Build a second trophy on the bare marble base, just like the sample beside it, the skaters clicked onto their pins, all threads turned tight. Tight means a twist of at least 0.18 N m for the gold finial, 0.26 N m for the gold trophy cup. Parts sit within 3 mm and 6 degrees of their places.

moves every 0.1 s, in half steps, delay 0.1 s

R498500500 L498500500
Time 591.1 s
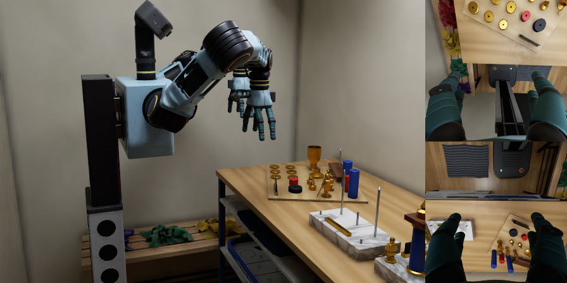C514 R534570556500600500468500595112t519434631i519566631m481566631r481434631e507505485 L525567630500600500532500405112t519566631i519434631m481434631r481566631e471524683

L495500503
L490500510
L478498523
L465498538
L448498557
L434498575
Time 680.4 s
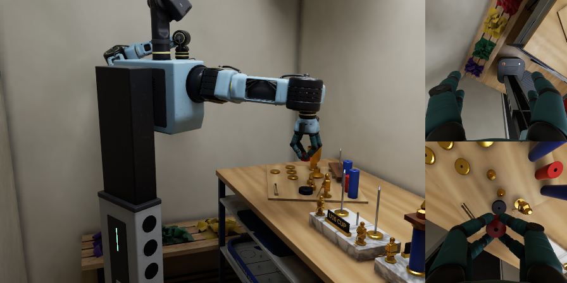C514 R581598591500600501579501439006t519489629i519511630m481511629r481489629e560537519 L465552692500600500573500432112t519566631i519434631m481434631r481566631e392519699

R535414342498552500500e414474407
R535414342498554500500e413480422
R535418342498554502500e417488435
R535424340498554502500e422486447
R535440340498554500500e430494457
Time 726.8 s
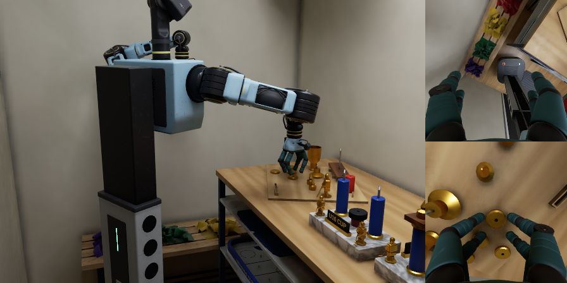C514 R578626632500600500412500452036t519474631i519526631m481526631r481474631e568551558 L465552692500600500573500432112t519566631i519434631m481434631r481566631e392519699

hold
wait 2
R498502498
R498508498498502500500
R498520498
R498528498
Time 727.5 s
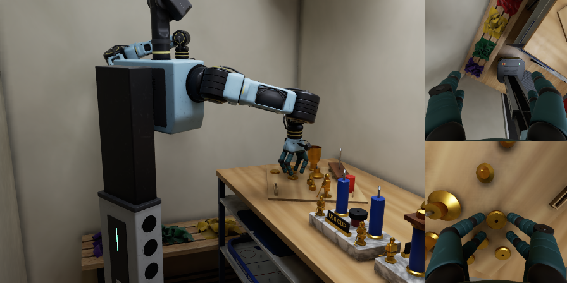C514 R578627632500600500412500453036t519474631i519526631m481526631r481474631e568552559 L465552692500600500573500432112t519566631i519434631m481434631r481566631e392519699

R498526498
R498520498
R500510498
hold
hold
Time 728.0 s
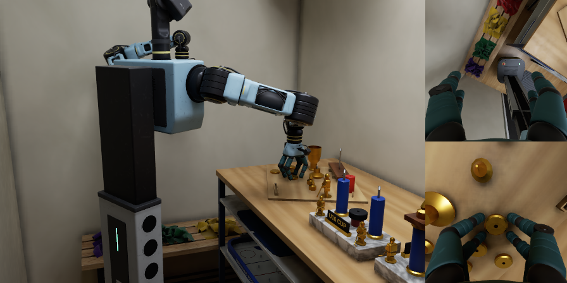C514 R578631632500600499412500453036t519474631i519526631m481526631r481474631e567554560 L465552692500600500573500432112t519566631i519434631m481434631r481566631e392519699

Rt500505500i500495500m500495500r500505500
hold
Rr500505500
Rt499500500i500499500m500499500r500501500
Rt500504499i500494498m500494498r500506498
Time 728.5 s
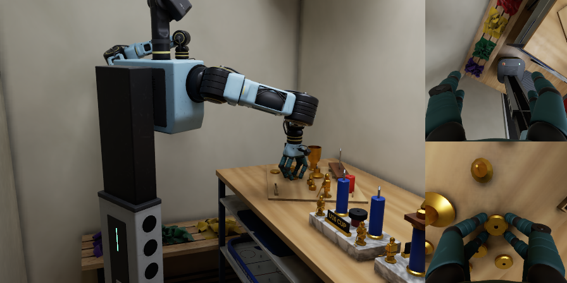C514 R578631632500600499412500453027t519478631i519521631m481521631r481479631e567554560 L465552692500600500573500432112t519566631i519434631m481434631r481566631e392519699

Rt500502500i500498500m500498500r500502500
Rt500504499i500495499m500494499r500506499
Rt500506498i500490497m500490497r500511497
Rt500509497i500485495m500485495r500516495
Rr500514494
